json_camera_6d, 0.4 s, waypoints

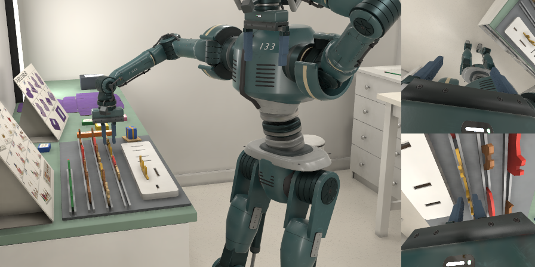R -336 26 1967, 2 96 27, -97 8 -24, 22. L 162 -190 1352, 1 96 28, -62 -21 75, 110. Base. Camera 620, -1 -96 -27
{"right": {"position": [-0.336, 0.026, 1.967], "rotation": [0.251, 0.258, -0.933, -0.968, 0.083, -0.237], "gripper": 0.022}, "left": {"position": [0.162, -0.190, 1.352], "rotation": [-0.781, 0.179, -0.599, -0.625, -0.209, 0.752], "gripper": 0.110}, "base": [0.000, 0.000, 0.000]}

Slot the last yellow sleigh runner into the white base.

{"right": {"position": [-0.336, 0.047, 1.973], "rotation": [0.256, 0.258, -0.932, -0.966, 0.086, -0.242], "gripper": 0.022}, "left": {"position": [0.162, -0.190, 1.352], "rotation": [-0.781, 0.180, -0.599, -0.625, -0.209, 0.752], "gripper": 0.110}, "base": [0.000, 0.000, 0.000]}
